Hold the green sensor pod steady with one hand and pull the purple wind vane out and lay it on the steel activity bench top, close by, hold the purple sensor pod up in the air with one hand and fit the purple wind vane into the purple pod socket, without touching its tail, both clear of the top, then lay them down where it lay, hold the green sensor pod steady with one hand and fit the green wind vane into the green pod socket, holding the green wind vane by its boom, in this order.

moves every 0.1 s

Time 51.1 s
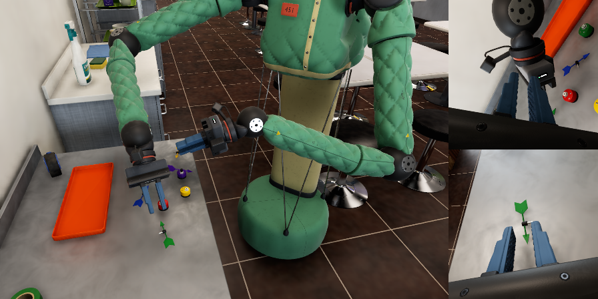C535 R459645389532564431409500458023e408578545 L471615417406524475517595528014e641643442

L501496499496501501500
L502498500
hold
hold
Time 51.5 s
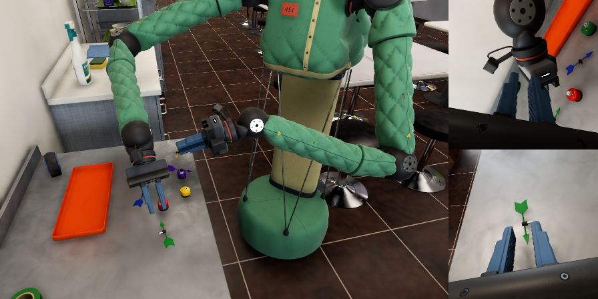C535 R460645389532564431409500458023e408578545 L471614417406523475516595526014e642642441

R503501499500500500496
R504505498
R505512496
R505517493
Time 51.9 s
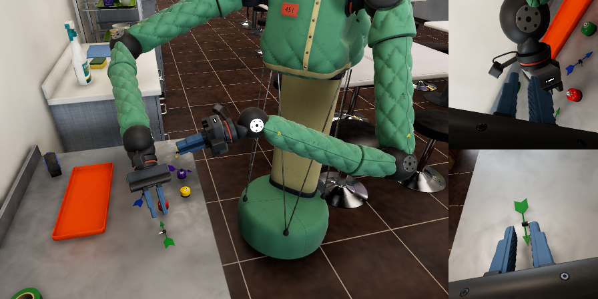C535 R461650387533564431409500458019e410579543 L471614417406523475516595526014e642642441

R506516492
R506511493
R505508495500499501500
R504506496
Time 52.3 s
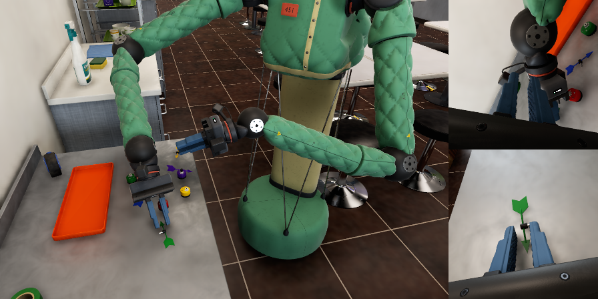C535 R462655384533565431410500457019e412583540 L471614417406523475516595526014e642643441

R503503498
R503501499
hold
hold
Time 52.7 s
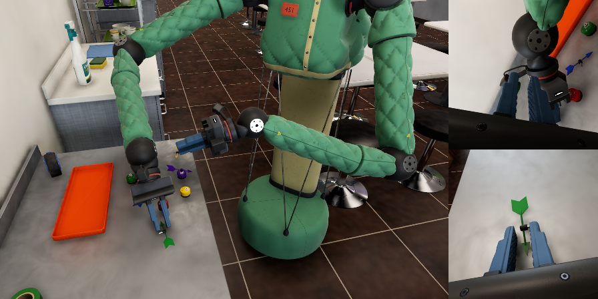C535 R463656383533565431410500457019e413584538 L471614417406523475516595526014e642643441

R502498501500501500482
hold
hold
hold
hold
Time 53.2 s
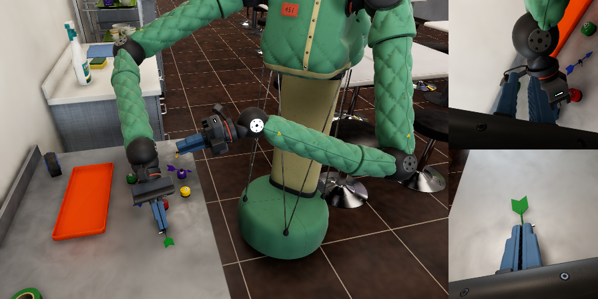C535 R463656383533564431409500458002e413584539 L471614417406523475516595526014e642643441

hold
R501494501
R501488501500499500500
R498479504500497499500
R495472510501494498500 L500499500
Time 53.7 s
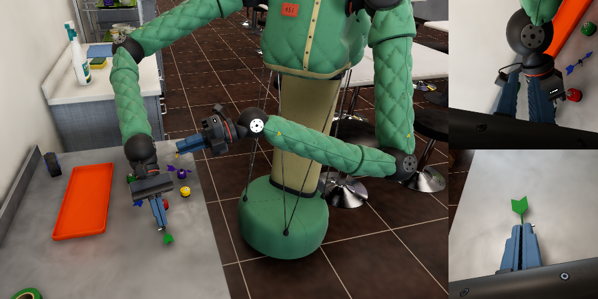C535 R462652384534564431410501456002e412582540 L471614417406523475516595526014e642643441

R488471518503490495500 L498501500
R484473524505486493500 L494504499
R482475527505484492500 L487510496
R481477527504483492500 L480515494
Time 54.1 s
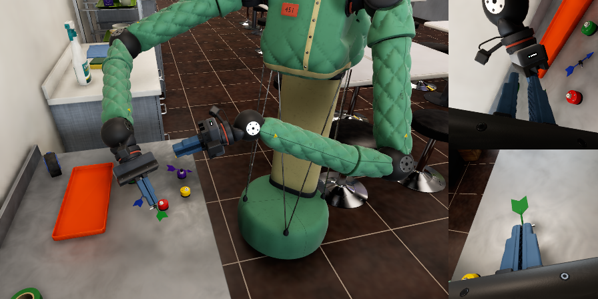C535 R455641393551564443420511441002e408579547 L468617416406523475516595526014e639643442

R481479528504483491500 L476517494e477500499
R481481528505483491500 L476518493e476499499
R482483527505484492500 L478516493e477499500
R483484525504485493500 L480515495e478499500
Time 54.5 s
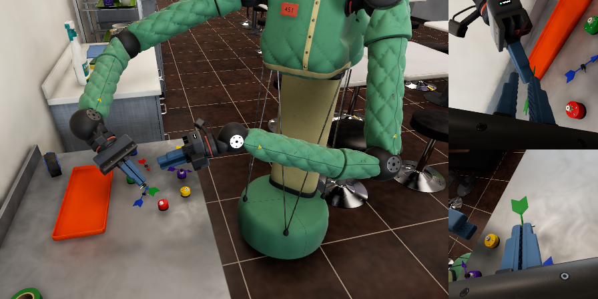C535 R447633405571559462439524424002e407579551 L457625413406523475516595526014e630644443

R487488520503489495500 L485511496e482499499
R493492512502493497500 L491506498e487499499
R498496506 Le493498498
R500498502501499499500 L501499500
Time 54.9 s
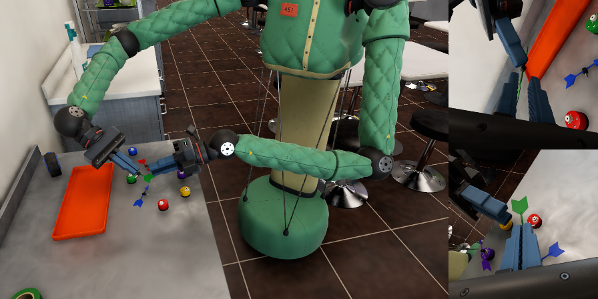C535 R442629411578556472450530419002e407578552 L452629412406523475516595526014e626644443

R501499501
L501499501
hold
hold
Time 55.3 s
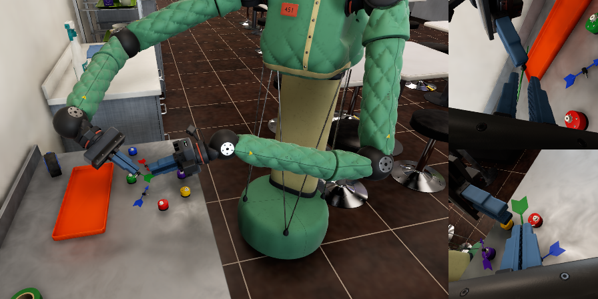C535 R442630411578556473450531419002e407578551 L452629412406523475516595526014e626644443

hold
R502499500
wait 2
R501498500
hold
L500499500500500500495
L498499499
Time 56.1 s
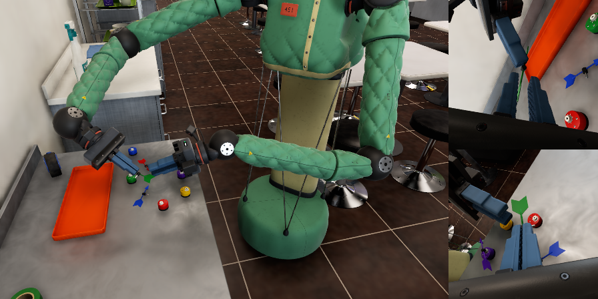C535 R442630411578556473450531419002e407578551 L451629411406523475516595526013e626644443

L494500499500500499500
L490501498500501498500
L490501498e486491489
L492501497e488494492
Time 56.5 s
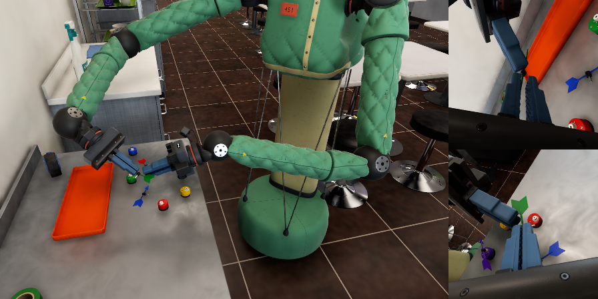C535 R442630411578556473450531419002e407578551 L447630410406525476519595526009e622642441

L495500498e490496495
L497499499
L499499500
hold
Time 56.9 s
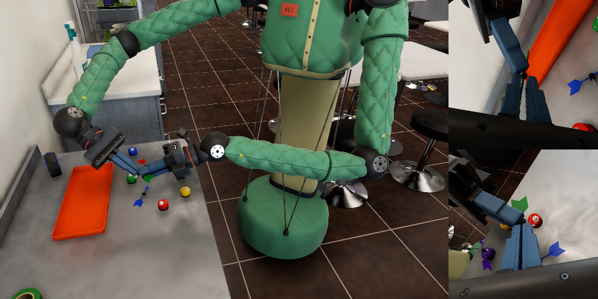C535 R442630411578556473450531419002e407578551 L445631410406525476518595526009e620642441

hold
L501499501499500500491
R502498500
L502498501500500500500
hold
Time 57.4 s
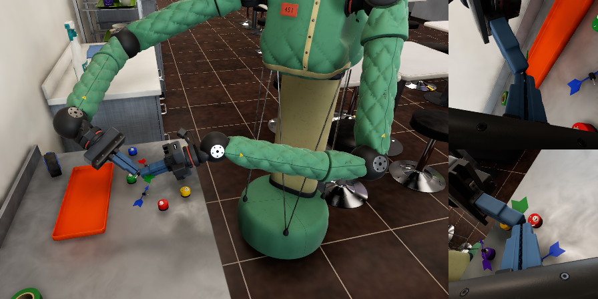C535 R442630411578556473450531419002e407578551 L445631410406525475519595526001e620642441

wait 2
R501498500500500501510
R501498500500500501508
hold
L501499501
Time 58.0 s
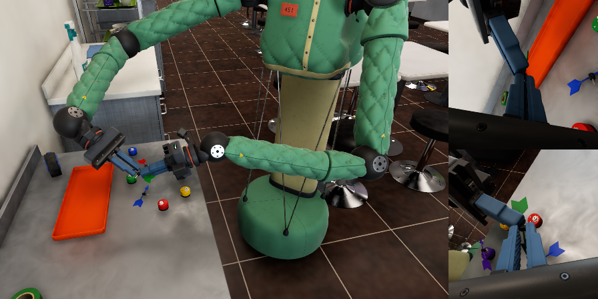C535 R442630411578556473450530419009e407578551 L445631410406525475518595526001e620642441

hold
hold
R500498501
R497495502
R491491504
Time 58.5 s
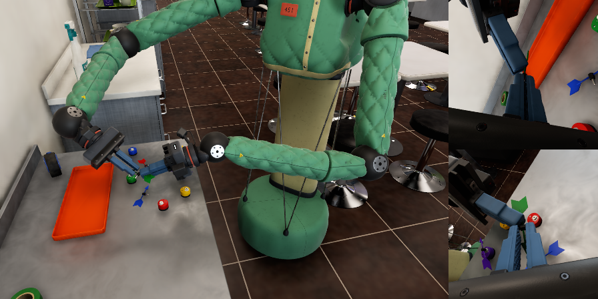C535 R442629411578556473450530419009e407578551 L445631410406525475519595526001e620642441

R485487506
R481491511498497500537 L501498501501499500500
R480500518495491501500 L501499503503499499500
R482511522492487502500 L499500505507498498500
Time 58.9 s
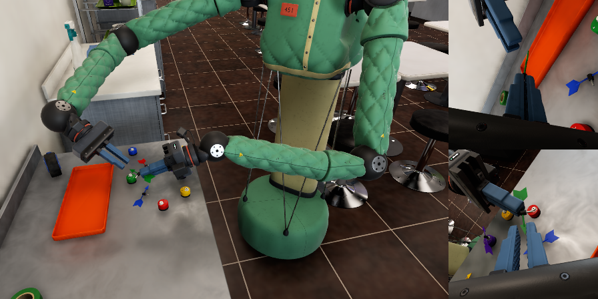C535 R433627416579556475455527415021e406577554 L445631410407526475519594528001e619642442

R484517523491486503500e503507497 L498501507512496497500
R486520523491485503500e504508495 L498502510515494496500
R486521524490484503500e505510494 L498502511516494495500
R487521523490485502500e506510494 L497502511516494495500
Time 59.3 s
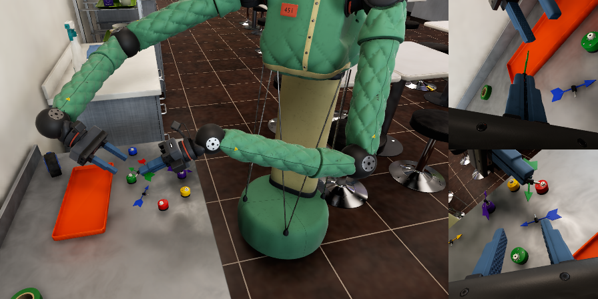C535 R426636426581556485474512404046e406579556 L444633414411537475522585548001e614646448

R487520522491486502500 L497502512517493495500
R490516518493488502500 L498502512517493495500e478503513
R494511513495491502500 L498502512517494495500
R497505507497495502500 L498502511517494495500
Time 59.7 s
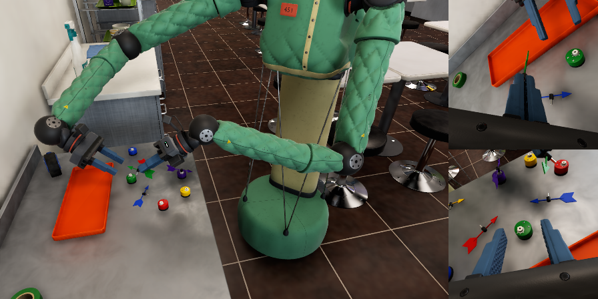C535 R421644434582557493492501400046e407582557 L442634419416550478522568570001e606648454

R500501503499498501500 L497502512517494495500
L497502513516494495500
R501498501 L498502513516494495500e477499511
L498502513517494495500e477498510
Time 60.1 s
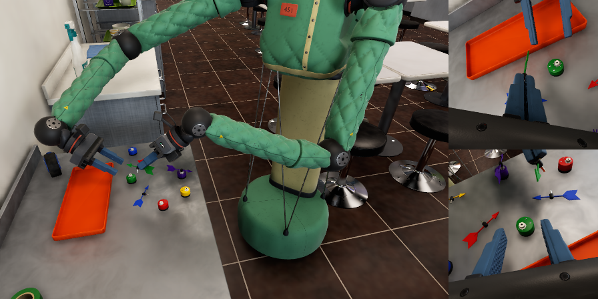C535 R421644434582557494493500400046e407582557 L440636424422561485519547586001e598649461

L498502512517494495500e477497511
L497502513517494494500e476497512
L497501513517493494500e476496512
L498501512516493495500
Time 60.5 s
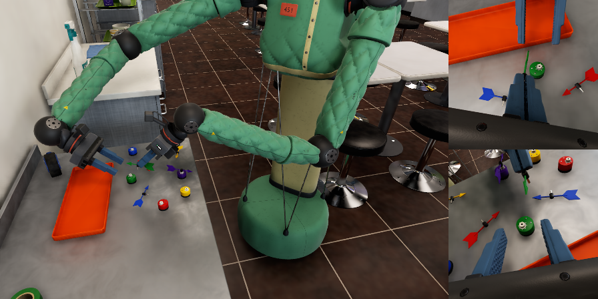C535 R421644434582557494493500400046e407581557 L439637430429570494513521597001e590649467

L498501513515494496500
L499500510513496496500
L499499507509497497500
L500499504505498498500
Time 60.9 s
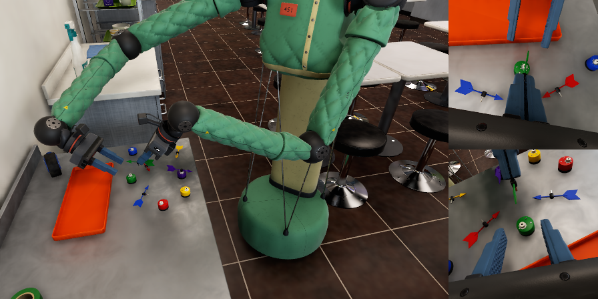C535 R421644434582557494493500400046e407581557 L438638434433574503507502600001e584648472

hold
hold
hold
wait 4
R504502501500500500495
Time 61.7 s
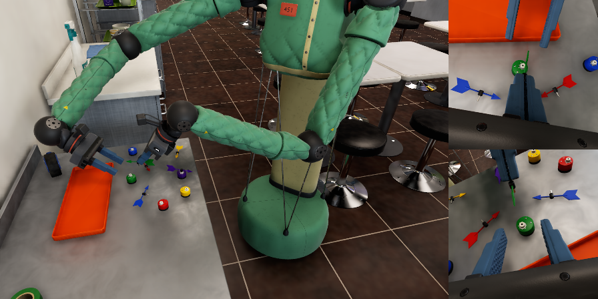C535 R421644434582557494493500400046e407581557 L438638434434575504506500600001e583648473

R508507500
R513514500500499500500
R517519499500498500500
R517519499
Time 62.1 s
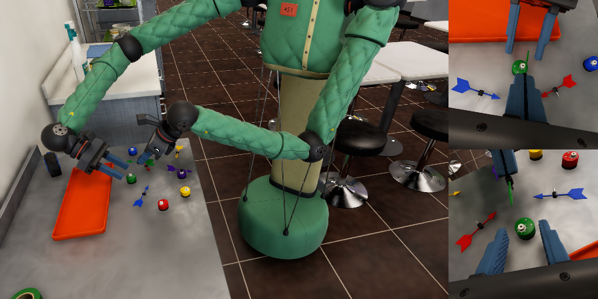C535 R425651434582557496495500400041e409585556 L438638434434575504506500600001e583648472

R514514500
R510507501
R506503500
R503500500
